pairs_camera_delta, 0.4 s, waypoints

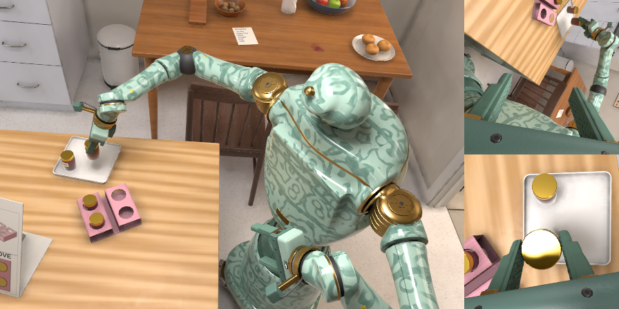R -463 -32 1376, -52 57 64, -6 -77 64, 43. L 63 193 897, -55 -9 83, -23 -94 -25, 70. Base. Camera 1225, 11 -64 -76

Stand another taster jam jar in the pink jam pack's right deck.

R: position x=+97 y=+107 z=-61 rotation rx=+1.5 ry=-8.8 rz=-11.0 grip=-10 | L: position x=+0 y=+0 z=+0 | base forward=+0 left=+0 turn_left=+0.0
